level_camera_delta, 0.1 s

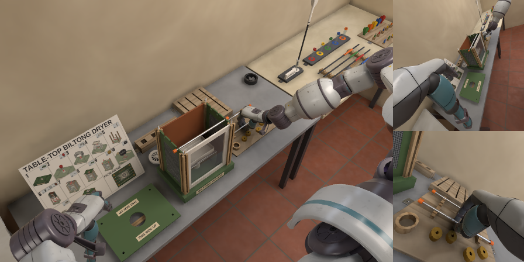R 232 1243 1122, -18 96 20, -64 -27 72, 2, tips 21 47 152, 29 69 154, 6 70 154. L -252 814 373, 0 100 0, -7 0 -100, 119, tips 22 14 152, 30 -130 154, 6 -130 154. Base. Camera 1241, 0 75 66, 100 0 0

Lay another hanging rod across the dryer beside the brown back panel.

R500499500500500500498t502514495i500490496m500495498 L500500500 B500500500
